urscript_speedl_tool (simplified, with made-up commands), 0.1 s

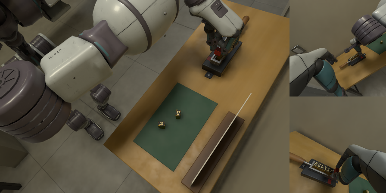R 144 488 403, 2 100 -2, 72 -3 -70, 4, tips 21 40 153, 24 75 155, 9 55 80. L 119 329 641, 0 100 0, -77 0 63, 119, tips 21 14 152, 30 -128 154, 6 -130 154. Camera 582, -16 87 46, 98 18 0

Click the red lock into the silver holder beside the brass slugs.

right: speedl(in_tool([0.000, 0.000, 0.000, 0.00, 0.00, 0.00]), a=5)
right: rq_move(254)
right: set_thumb([0.000, 0.000, 0.000])
right: set_index([0.000, 0.000, 0.000])
right: set_middle([0.000, 0.000, 0.000])
left: speedl(in_tool([0.000, 0.000, 0.000, 0.00, 0.00, 0.00]), a=5)
left: rq_move(0)
left: set_thumb([0.000, 0.000, 0.000])
left: set_index([0.000, 0.000, 0.000])
left: set_middle([0.000, 0.000, 0.000])
